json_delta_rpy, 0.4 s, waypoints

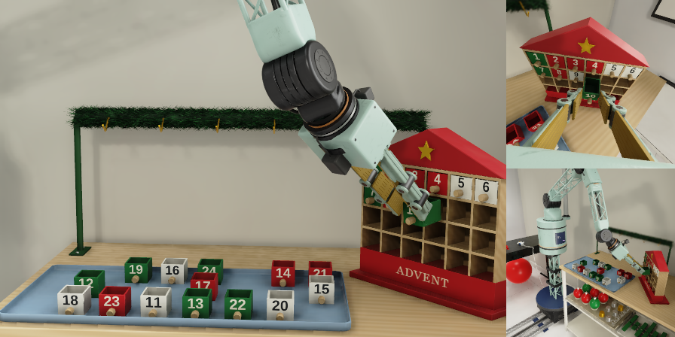R 1008 -18 187, 57 50 -66, 66 -75 0, 43. Base. Camera 796 -1362 448, -4 99 -15, 100 4 1

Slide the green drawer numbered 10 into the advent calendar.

{"arm": {"position": {"x": 8.0, "y": 7.4, "z": 0.0}, "grip": 0.19}, "base": {"forward": 0.0, "left": -0.1, "turn_left": 0.0}}
